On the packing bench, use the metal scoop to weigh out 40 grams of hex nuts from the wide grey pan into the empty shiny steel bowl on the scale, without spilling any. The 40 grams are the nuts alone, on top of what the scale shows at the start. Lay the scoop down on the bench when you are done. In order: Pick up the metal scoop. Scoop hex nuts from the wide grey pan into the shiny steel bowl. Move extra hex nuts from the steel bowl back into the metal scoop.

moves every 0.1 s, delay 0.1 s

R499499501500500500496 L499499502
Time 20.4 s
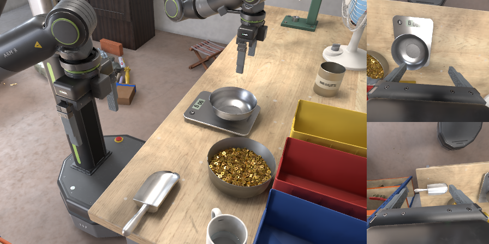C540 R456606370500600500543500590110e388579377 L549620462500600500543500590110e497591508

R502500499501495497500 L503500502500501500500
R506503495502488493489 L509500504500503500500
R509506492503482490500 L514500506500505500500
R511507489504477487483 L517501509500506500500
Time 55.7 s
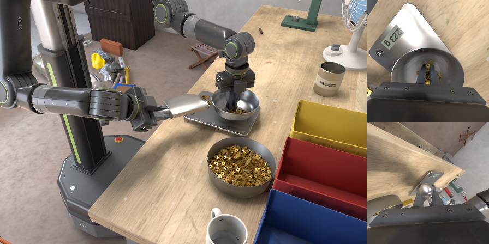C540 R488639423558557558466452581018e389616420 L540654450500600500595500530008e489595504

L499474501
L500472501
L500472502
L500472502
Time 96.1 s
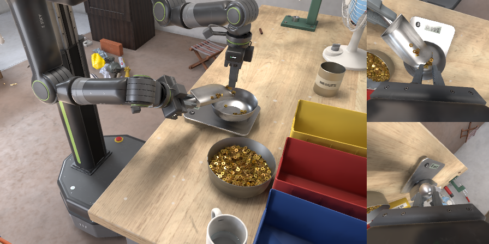C540 R505637434558557558466452581018e407620430 L538630449500600500534500594022e488593500

R464501480 L501510498500518500500
R470500484 L501516498500520500500
R478499489 L501519497499523500504
R488499495 L502519496499525500500
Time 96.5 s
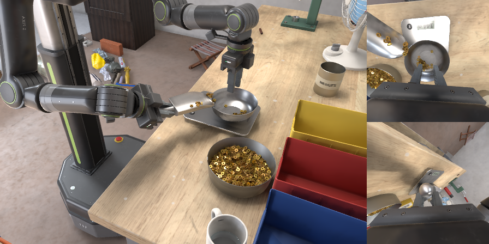C540 R490638424558557558466452581018e391617421 L539635447500600500560500580028e489592500

L502519496500525500500
L501519496500525500500
L501518496499524500504
L501515498499520500500
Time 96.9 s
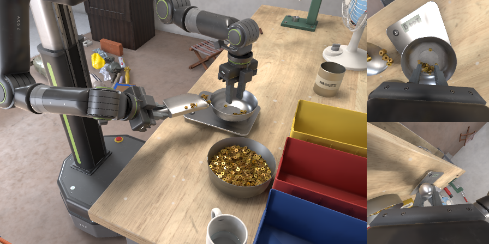C540 R487638423558557558466452581018e388616419 L540644445500600500586500551032e491590500

L500510499500514499500
L500505500500507499500
hold
hold
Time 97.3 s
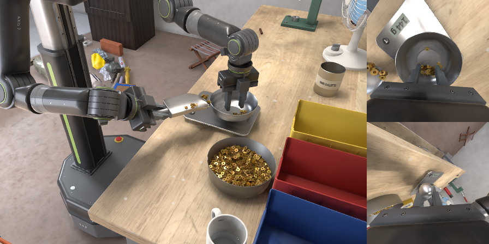C540 R487638423558557558466452581018e388616419 L541649443500600500595500530036e493589499

hold
L498504501499501500510
L498509500
L498507501500500501500
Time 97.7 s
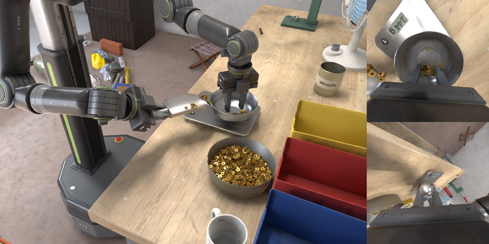C540 R487638423558557558466452581018e388616419 L540651443500600500596500529036e493589499

hold
L500502502
L499504502
L499503501
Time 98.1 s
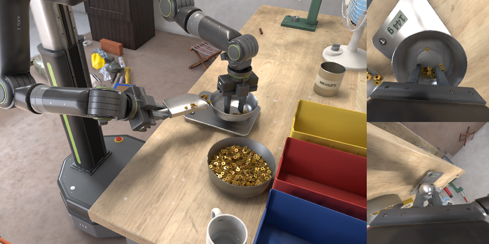C540 R487638423558557558466452581018e388616419 L540653443499600500596501530040e494588499

L499501501500500499492
hold
hold
hold
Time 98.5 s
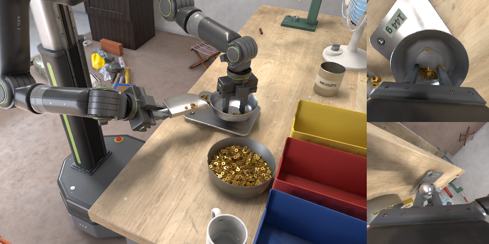C540 R487638423558557558466452581018e388616419 L540654443500600500595500530046e494587499

L499499502500500500487
hold
hold
hold
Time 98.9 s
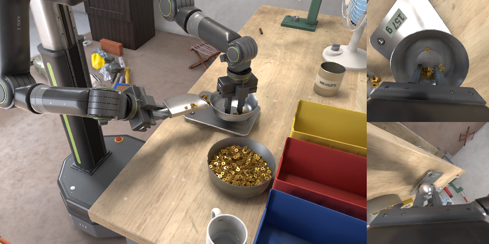C540 R487638423558557558466452581018e388616419 L540654443500600500595500530030e494587499

L499499502499500500493
hold
hold
hold
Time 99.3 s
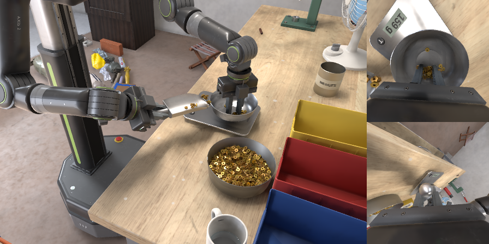C540 R487638423558557558466452581018e388616419 L540654443500600499595500530023e494588499

hold
hold
hold
hold
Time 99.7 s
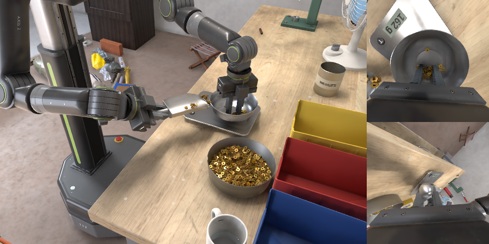C540 R487638423558557558466452581018e388616419 L540654443500600499595500530023e494588499

L499499503
L498499505
L497499507
L497500508
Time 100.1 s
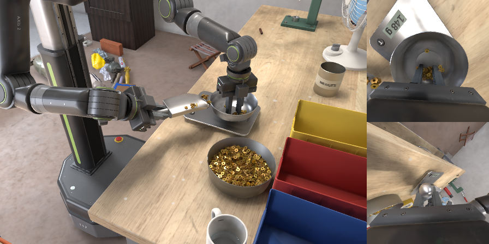C540 R487638423558557558466452581018e388616419 L540654444500600499595500530023e493589499

L497501508
L497501508
L498501507
L498501506
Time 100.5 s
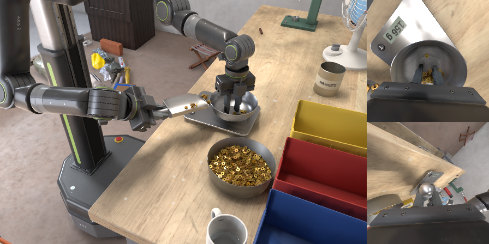C540 R487638423558557558466452581018e388616419 L539655446500600499595500530023e491592501

hold
L499499502
L499499502
hold
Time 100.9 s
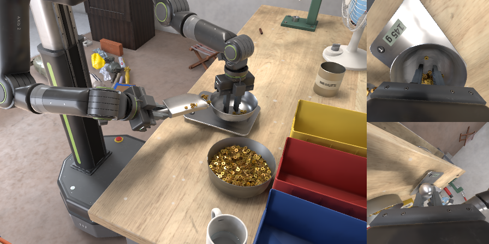C540 R487638423558557558466452581018e388616419 L539656447500600499595500530023e490593502

hold
L500499499500500500497
L502499496500500500496
L503499495
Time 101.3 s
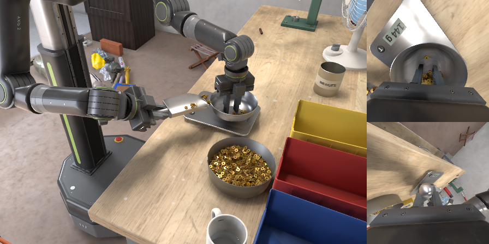C540 R487638423558557558466452581018e388616419 L539656447500600499595500530023e490593502

L503499496
hold
hold
hold
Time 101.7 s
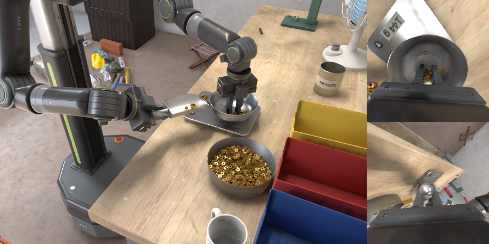C540 R487638423558557558466452581018e388616419 L541656445500600500595500530019e493590500

hold
L499499501500500500489
hold
hold
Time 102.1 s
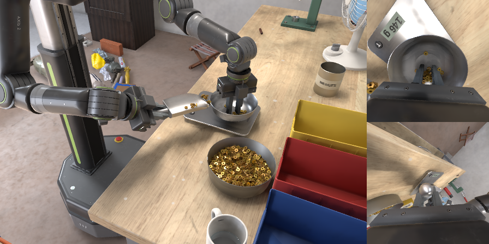C540 R487638423558557558466452581018e388616419 L541656445500600500595500530019e493589500

hold
hold
hold
hold
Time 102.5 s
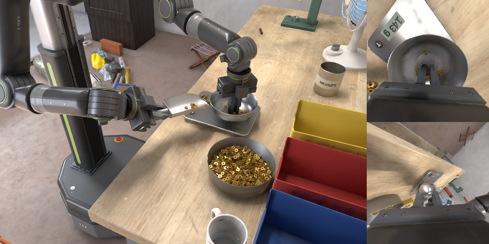C540 R487638423558557558466452581018e388616419 L541656445500600500595500530008e493589500

hold
L499498502
L499496502
L498493502
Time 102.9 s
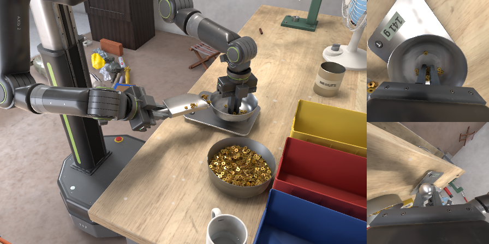C540 R487638423558557558466452581018e388616419 L541655445500600500595500530008e493589500

L498486502
L498479502
L498472504
L498467505
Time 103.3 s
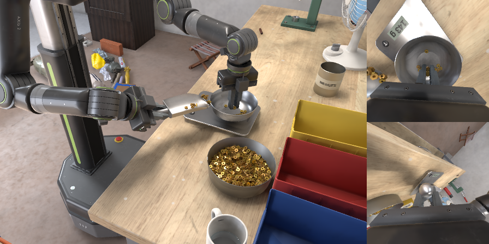C540 R487638423558557558466452581018e388616419 L540648445500600499595500530008e492591500

L498465504
L497468503
L497473503
L498480503
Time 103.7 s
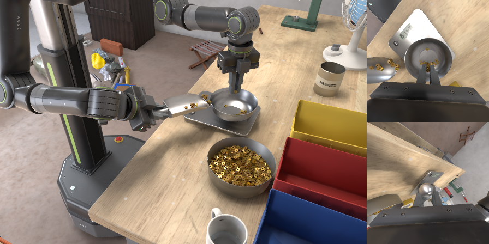C540 R487638423558557558466452581018e388616419 L539634446500600499595500530008e490591500

L499489502
hold
hold
hold
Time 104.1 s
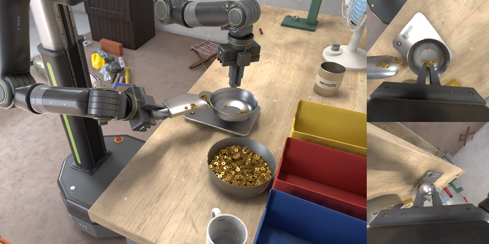C540 R487638423558557558466452581018e388616419 L539630446500600500595500530008e490591499

hold
R508498506
R519497511
R532497516
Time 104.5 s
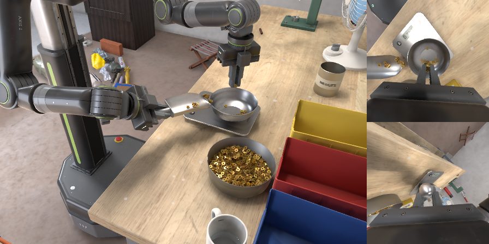C540 R490638424558557558466452581018e389616420 L539630446500600500595500530008e490590499

R541498519
R543498521
R539497519500501500500
R532493516501501498500
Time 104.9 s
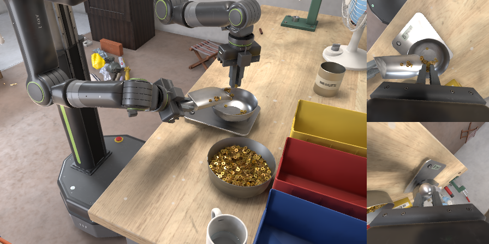C540 R507638432558557558466452581018e407619428 L539630446500600500595500530008e490590499

R526490513501500497500
R518490509501500497500
R512492507501500497500 L499499502500500500513
R506495504
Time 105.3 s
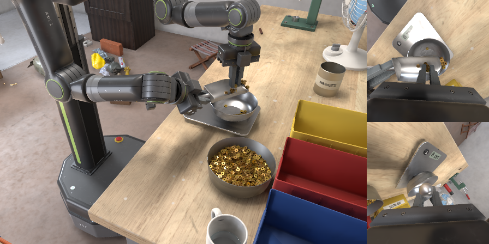C540 R518634437560554559465452580018e418619432 L539630446500600500595500530008e490590499

R501497502
hold
hold
hold
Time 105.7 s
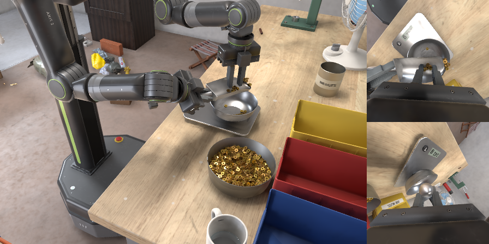C540 R519634437561553559464452580018e419619433 L539630446500600500595500530021e490591499

hold
hold
hold
hold
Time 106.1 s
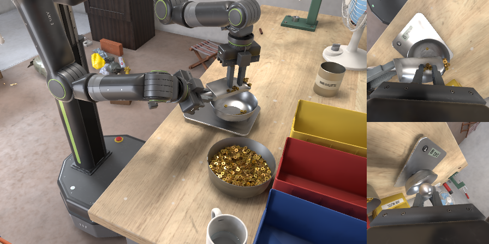C540 R519634437561553559464452580018e419619433 L539630446500600500595500530021e490591499

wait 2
R498500501
R494503499500500501500
R487506496499500502500
R478507492499500503500
R471506488499500502500 L499499501500500500522
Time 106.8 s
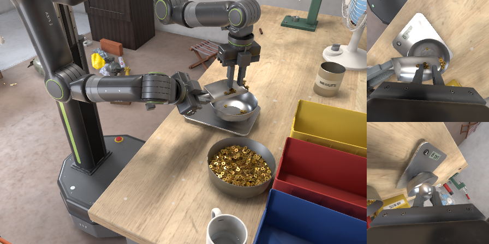C540 R516635436560555559465452580018e417619432 L539630446500600500595500530021e490591499

R466504486499500501500 L500499499
R462501484 L501499498
R461500484 L501499500
R462500485
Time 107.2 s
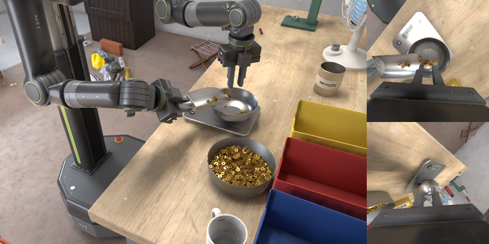C540 R502638429558557558466452581018e403619426 L540630445500600500595500530027e491590499

R468500488
R476500491
R488499496
R497499500
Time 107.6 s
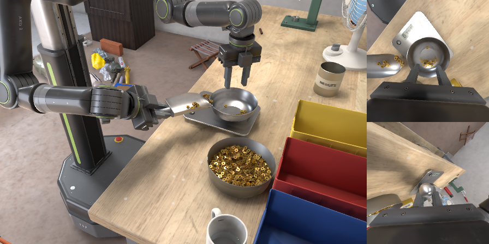C540 R487638423558557558466452581018e388616420 L540630445500600500595500530043e491589499

hold
hold
L500510498
L501521495
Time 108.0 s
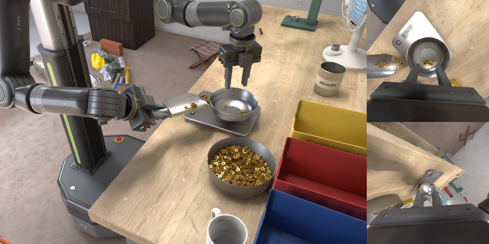C540 R487638423558557558466452581018e388616419 L540630446500600500595500530043e491589499

L502529494
L502533493
L501533496
L500529499
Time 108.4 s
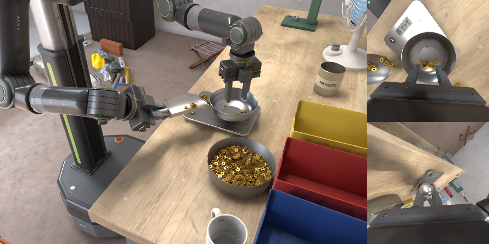C540 R487638423558557558466452581018e388616419 L541643442500600500595500530043e493587498

L500521501
L499513502
L499507502
L499504502
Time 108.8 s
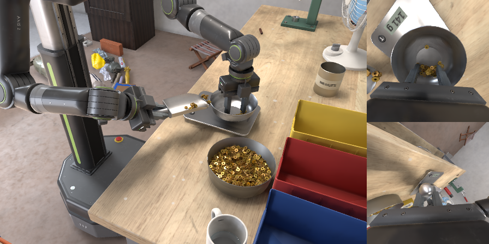C540 R487638423558557558466452581018e388616419 L541653441500600500595500530043e495585498

L499501503
L498501505
L497501507
L497500508
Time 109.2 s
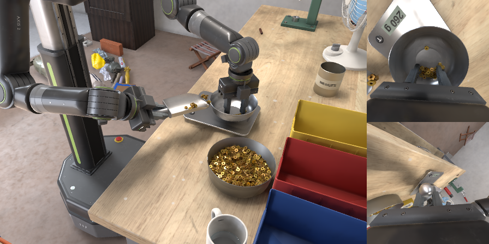C540 R487638423558557558466452581018e388616419 L541655442500600500595500530043e495586498

L497500508
L497500508500500499491
L497500508
L497500508500500500483
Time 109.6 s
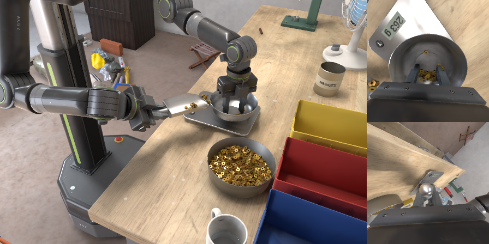C540 R487638423558557558466452581018e388616419 L540655445501600500595500530043e492590500

L498500507
L498499505
hold
hold
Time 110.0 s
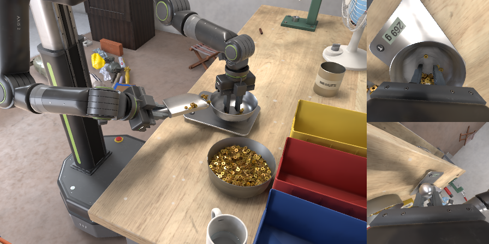C540 R487638423558557558466452581018e388616419 L540655447501600500595500530026e491593502

L499499502
hold
L499500502500500500497
hold
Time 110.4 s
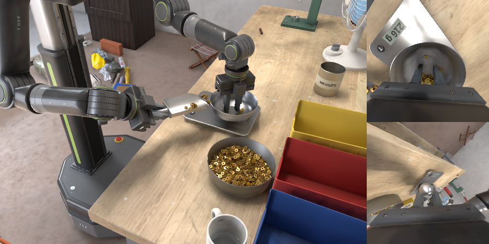C540 R487638423558557558466452581018e388616419 L539655447500600500595500530026e490593502

L499498502
L499494502
L499488501500500500508
L500481499
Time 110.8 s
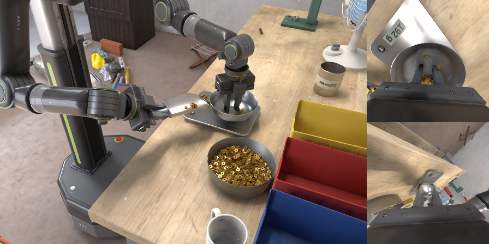C540 R487638423558557558466452581018e388616419 L539654447500600500595500530023e490593502

L500476498500501500516
L500474497
L500476498
L500485499
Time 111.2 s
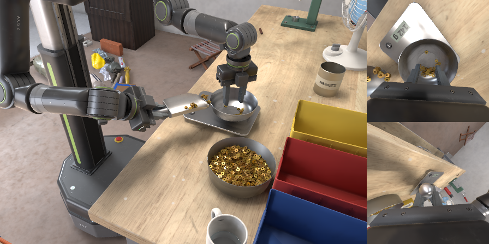C540 R487638423558557558466452581018e388616419 L540645446500600500596499529039e490592500

hold
hold
hold
L503507504499494500486
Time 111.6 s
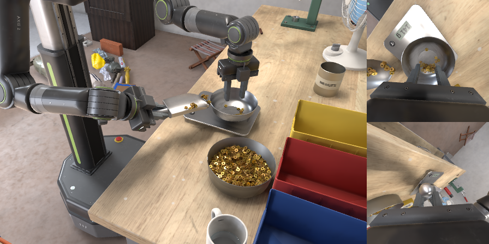C540 R487638423558557558466452581018e388616419 L540641445500600500596500529039e491591500

L506516505499489500477
L506523505500489500500
L504523504500492500500
L501519504
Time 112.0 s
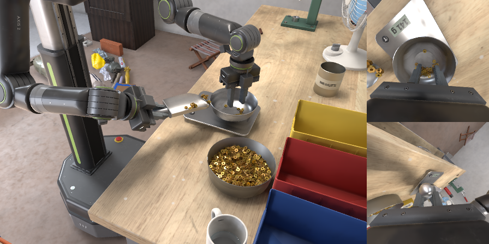C540 R487638423558557558466452581018e388616419 L542649446500600500591500542025e493590501

L500513502499499500500
L499508502
L499504502
L496501502
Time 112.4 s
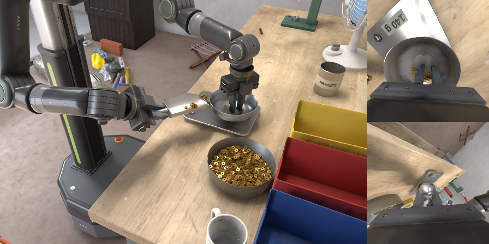C540 R487638423558557558466452581018e388616419 L543655447500600499590500544016e494590501

L493500502
L491501503
L491500503
L490500503
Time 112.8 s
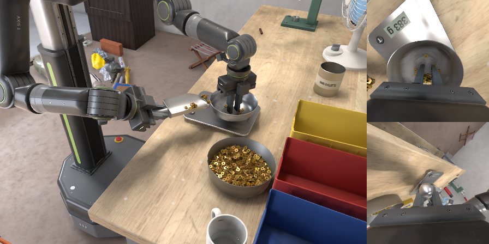C540 R487638423558557558466452581018e388616419 L540655447500600499590500544016e492592502

L490500503
L494497502
L498494502
L502494503
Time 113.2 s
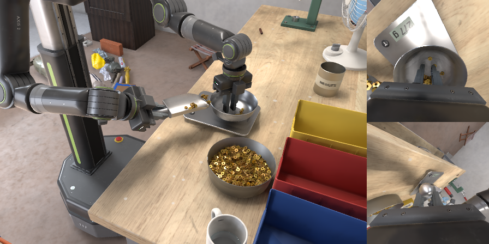C540 R487638423558557558466452581018e388616419 L538654447500600499590500544016e488594502

L505495504
L507496505
L507497505
L504498504
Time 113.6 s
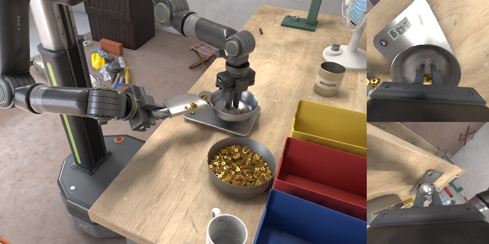C540 R487638423558557558466452581018e388616419 L540653449500600499590500544016e490594503

hold
hold
L498499502500507500497
L497499503499516500500
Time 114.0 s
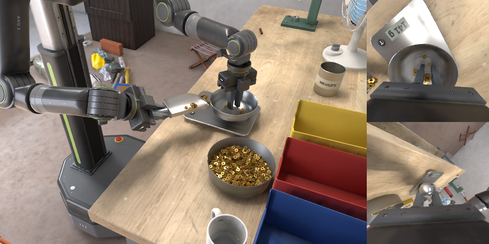C540 R487638423558557558466452581018e388616419 L541653449500600499591500542016e491594503

L496498504499522500500
L496498505499525500500
L496498505498526500495
L496498505498527500494
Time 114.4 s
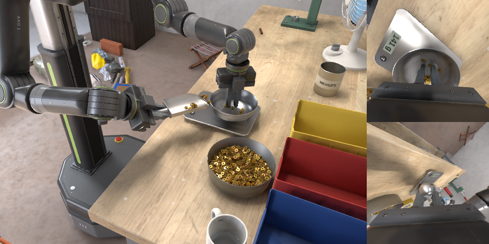C540 R487638423558557558466452581018e388616419 L540652450499600498600501509007e489595504

L496499505499527499500
L495499504499527499495
L495500504498523500500
L497501504499517500500
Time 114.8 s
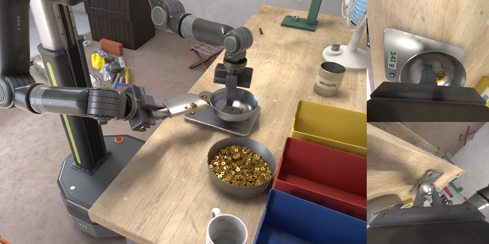C540 R487638423558557558466452581018e388616419 L538652452499600496595500469000e487598505

L498504504500510500500
L498506503
L498505503
L499503502
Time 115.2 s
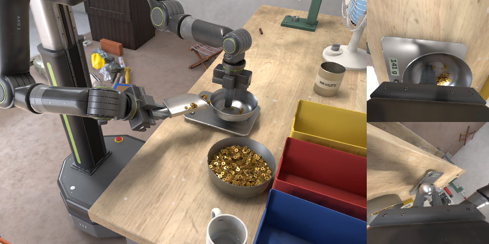C540 R487638423558557558466452581018e388616419 L537654452498600496590500457000e486599506

L500502499
L501502497
L502501494
L504500492
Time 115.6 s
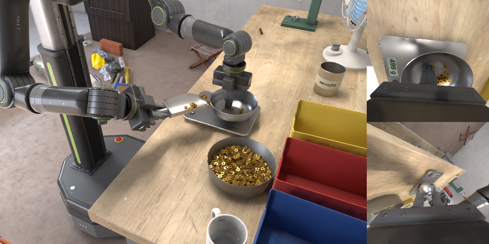C540 R487638423558557558466452581018e388616419 L538655451498600496590500457000e487598506

L505500493499500500500
L506500494
L505500496
L504498498500500500514
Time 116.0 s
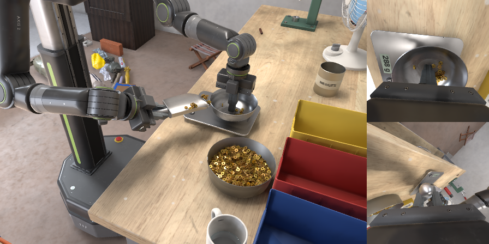C540 R487638423558557558466452581018e388616419 L540656448498600496590500457000e491594504

L502495501500500500507
L500492503500500499518
L498493507503500498500
L497494509504500498500
